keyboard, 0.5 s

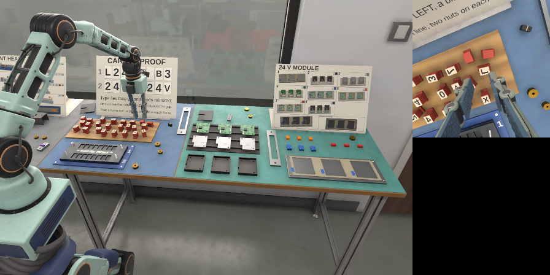R -314 662 1093, 0 100 -1, 97 0 -22, 31. Base. Camera 746, -1 59 81, 100 2 0

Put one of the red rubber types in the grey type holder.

> d8 f13 w2
